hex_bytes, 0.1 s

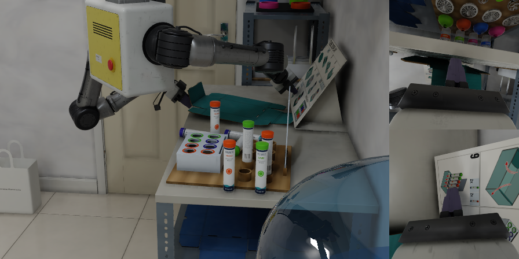R 407 602 2170, 60 65 47, 73 -69 2, 0. L -20 641 2110, 78 62 -12, 15 0 99, 0. Base. Camera 1528, 0 34 94, 100 0 0

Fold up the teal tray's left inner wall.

8277C67D1800800800F2583C80F78D8117FC800FFF800800800
